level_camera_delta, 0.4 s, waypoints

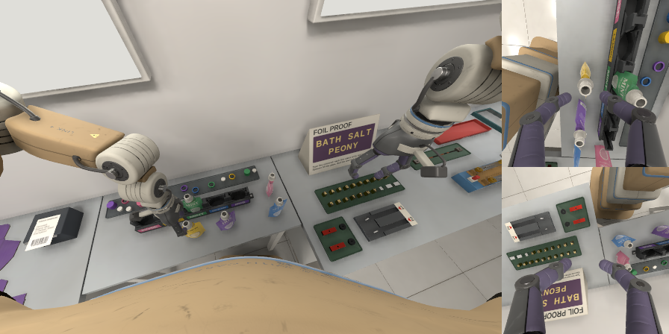R 286 345 219, 0 100 0, -100 0 0, 40, tips 0 -28 146, 0 28 147. L -222 544 166, 0 100 0, -39 0 92, 40, tips 0 29 146, 0 -28 147. Base. Head 0 55. Camera 721, 0 82 57, 100 0 0

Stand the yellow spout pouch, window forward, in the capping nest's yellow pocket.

R500500500500500500501t500500500i500500500 L500561501500500499501t500500500i500500500 B500500500 E500500
